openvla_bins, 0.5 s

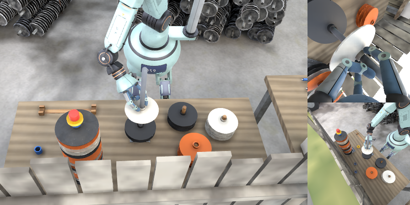R -60 12 1354, 53 83 19, 48 -11 -87, 34, tips 0 28 102, 22 9 150, -21 9 149. Base. Camera 1335, 7 -59 -80

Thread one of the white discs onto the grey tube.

122 177 194 127 128 130 34 128 128 128 128 128 128 128 128 128 128 128 128
